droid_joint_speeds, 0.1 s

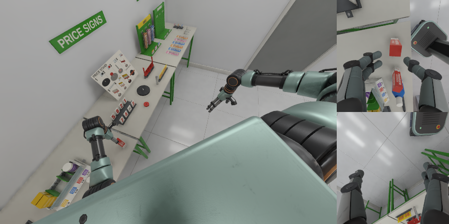R joints -32 88 105 79 -60 -73, 358 -509 290, 0 0 -100, 0 100 0, 126, tips 0 -75 146, 12 74 147, -12 74 147. L joints 10 -4 86 -4 -96 32, 474 207 173, -1 0 -100, -85 -53 0, 47, tips 0 33 146, 12 -32 147, -12 -32 147. Torso joints 945. Base. Camera 114 -31 911, 46 -21 -86, -42 -91 0

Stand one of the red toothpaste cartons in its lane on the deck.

[-0.10, 0.12, 0.00, 0.08, 0.13, 0.03, 0.00, 0.000, 0.000, 0.000, 0.000, 0.000, 0.000, 0.000, 0.000, 0.000, -0.02, -0.04, -0.11, -0.03, 0.15, 0.06, 0.62, 0.000, 0.000, 0.000, 0.000, 0.000, 0.000, 0.000, 0.000, 0.000, 0.000, 0.000, 0.000, 0.00]
